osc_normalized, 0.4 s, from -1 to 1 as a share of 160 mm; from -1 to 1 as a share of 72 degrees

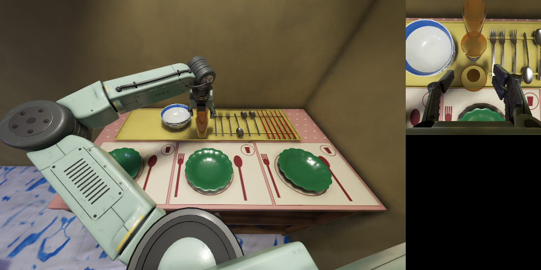R 722 -135 142, 39 -10 -92, -24 -97 0, 80. Base. Head -14 47. Camera 233 -19 533, 66 -17 -73, -24 -97 0

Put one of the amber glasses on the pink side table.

[-0.011, 0.000, -0.145, 0.000, 0.000, 0.000, -0.33, 0.000, 0.000, 0.000, 0.000, 0.000]
